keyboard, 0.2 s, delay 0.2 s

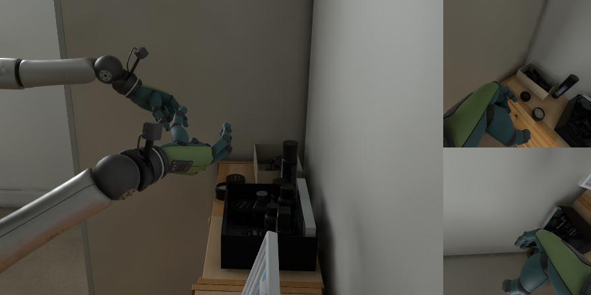R -35 318 921, 17 -34 92, 89 45 0, 71, tips 15 4 124, 23 90 126, 6 91 125, -10 40 66, -21 39 59. L -122 452 1293, 53 70 -48, -53 -17 -83, 40, tips 15 -9 125, 15 -84 125, 6 -44 74, -10 -40 66, -21 -39 60. Camera 638, 0 37 93, 100 0 0

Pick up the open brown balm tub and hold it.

R> a11 r6 w14 i8 e1 j1 L> d28 f29 s19 i4 q2 j4
